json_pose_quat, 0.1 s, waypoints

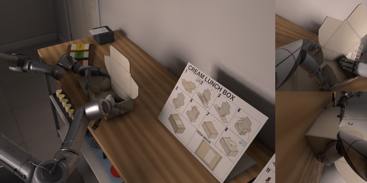R 700 -111 27, 79 7 -61, -9 100 -1, 10, tips 17 38 133, 24 61 133, 7 67 134, -11 63 131. L 636 94 51, 16 -92 -34, -99 -17 0, 104, tips 8 18 130, 24 -125 125, 6 -128 123, -11 -130 120. Base. Camera 419 -1109 920, 26 75 -60, 94 -33 0
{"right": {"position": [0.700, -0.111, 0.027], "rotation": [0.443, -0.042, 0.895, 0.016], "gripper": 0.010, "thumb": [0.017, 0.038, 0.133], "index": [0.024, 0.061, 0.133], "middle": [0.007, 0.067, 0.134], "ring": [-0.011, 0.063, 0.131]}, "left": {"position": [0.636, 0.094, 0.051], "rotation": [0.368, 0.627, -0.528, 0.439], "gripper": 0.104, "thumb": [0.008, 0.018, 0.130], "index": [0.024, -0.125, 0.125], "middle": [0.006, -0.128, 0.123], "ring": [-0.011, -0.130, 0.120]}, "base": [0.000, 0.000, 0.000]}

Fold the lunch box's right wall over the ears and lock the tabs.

{"right": {"position": [0.705, -0.111, 0.012], "rotation": [0.476, -0.032, 0.879, 0.019], "gripper": 0.001, "thumb": [0.017, 0.044, 0.131], "middle": [0.007, 0.066, 0.134], "ring": [-0.011, 0.062, 0.131]}, "left": {"position": [0.630, 0.106, 0.061], "rotation": [0.370, 0.626, -0.530, 0.437], "thumb": [0.006, 0.019, 0.129], "index": [0.024, -0.124, 0.126], "middle": [0.006, -0.127, 0.124], "ring": [-0.011, -0.127, 0.122]}, "base": [0.000, -0.001, 0.001]}
